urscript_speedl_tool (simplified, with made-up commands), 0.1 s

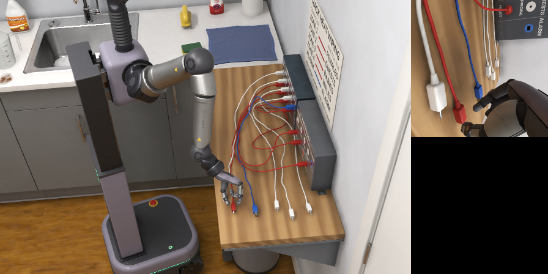R 25 1296 1082, 1 82 -58, 100 0 2, 11, tips 13 23 104, 13 56 105, 6 37 62, -8 34 55. Base. Camera 1328, -4 68 73, 100 5 0

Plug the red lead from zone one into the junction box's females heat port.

speedl(in_tool([0.036, 0.004, 0.035, 0.06, 0.01, 0.09]), a=5)
rq_move(237)
set_thumb([0.000, 0.000, 0.000])
set_index([0.000, 0.000, 0.000])
set_middle([0.000, 0.000, 0.000])
set_ring([0.000, 0.000, 0.000])
set_base([0.000, 0.000, 0.00])
